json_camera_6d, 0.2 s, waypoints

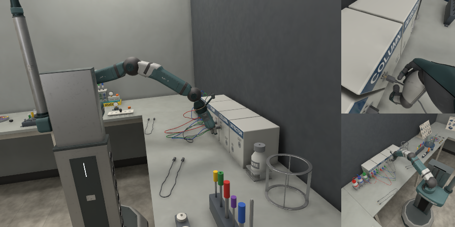R 245 89 1308, 43 52 74, 17 76 -63, 8, tips 17 30 106, 18 63 107, 7 43 70. Base. Camera 588, -8 -95 -30
{"arm": {"position": [0.245, 0.089, 1.308], "rotation": [0.887, -0.397, -0.236, 0.171, 0.757, -0.631], "gripper": 0.008, "thumb": [0.017, 0.030, 0.106], "index": [0.018, 0.063, 0.107], "middle": [0.007, 0.043, 0.070]}, "base": [0.000, 0.000, 0.000]}

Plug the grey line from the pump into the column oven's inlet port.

{"arm": {"position": [0.246, 0.089, 1.307], "rotation": [0.888, -0.395, -0.235, 0.170, 0.757, -0.630], "gripper": 0.004, "thumb": [0.017, 0.034, 0.107], "index": [0.018, 0.059, 0.108], "middle": [0.007, 0.044, 0.073]}, "base": [0.000, 0.000, 0.000]}
